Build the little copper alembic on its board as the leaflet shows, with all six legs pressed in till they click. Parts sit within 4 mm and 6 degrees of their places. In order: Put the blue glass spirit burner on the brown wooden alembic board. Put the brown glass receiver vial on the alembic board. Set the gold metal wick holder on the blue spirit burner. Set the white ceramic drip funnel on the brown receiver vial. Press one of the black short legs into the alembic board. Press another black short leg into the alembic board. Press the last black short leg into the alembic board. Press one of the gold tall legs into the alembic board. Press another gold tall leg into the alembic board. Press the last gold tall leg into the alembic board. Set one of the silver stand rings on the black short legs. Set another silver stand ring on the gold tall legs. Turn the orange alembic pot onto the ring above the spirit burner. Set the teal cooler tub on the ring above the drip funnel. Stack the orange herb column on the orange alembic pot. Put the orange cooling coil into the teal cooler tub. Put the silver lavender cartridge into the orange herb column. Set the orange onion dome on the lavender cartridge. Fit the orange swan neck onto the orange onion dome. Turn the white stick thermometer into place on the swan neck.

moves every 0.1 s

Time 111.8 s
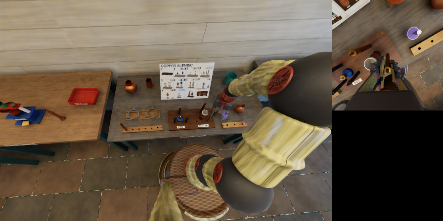C562 R585684338500600500590500456014e558536275

hold
hold
hold
R500498499500500500512
hold
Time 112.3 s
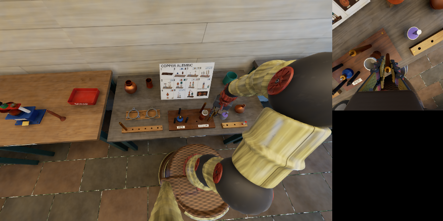C562 R585684338500600500590501456014e558536274

hold
hold
hold
R500499499
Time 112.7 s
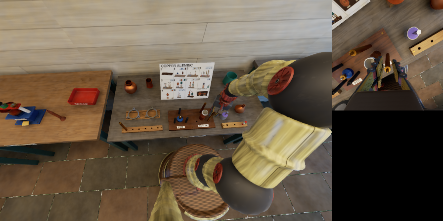C562 R585684338500600500590501456027e558536274

R500496499
R500488499
R500476499
R500464499
